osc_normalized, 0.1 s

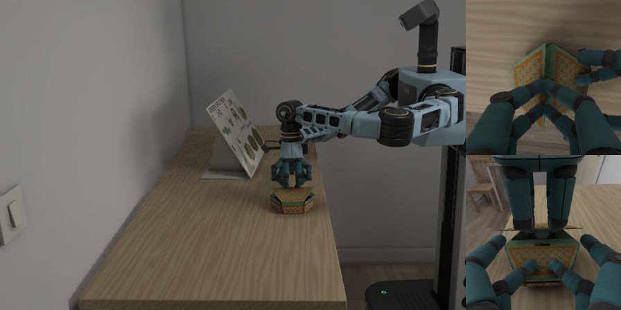R 544 235 69, 10 92 -37, 99 -11 0, 93, tips 19 -55 131, 19 54 131, -19 15 131, -19 -17 132. L 547 286 82, 1 8 -100, -8 -99 -8, 0, tips 19 5 131, 19 -5 131, -19 -5 130, -19 6 131. Base. Camera 691 1773 633, 2 -96 -29, -100 0 -6

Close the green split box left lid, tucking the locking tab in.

[0.000, 0.000, 0.000, 0.000, 0.000, 0.000, -0.66, 0.000, 0.000, 0.000, 0.000, 0.000, 0.000, 0.000, 0.000, 0.000, 0.000, 0.000, -0.006, -0.001, -0.001, -0.011, 0.000, 0.000, 0.000, 1.00, 0.000, 0.000, 0.000, 0.000, 0.000, 0.000, 0.000, 0.006, -0.002, 0.000, 0.000, 0.000, 0.000, 0.000, 0.000]
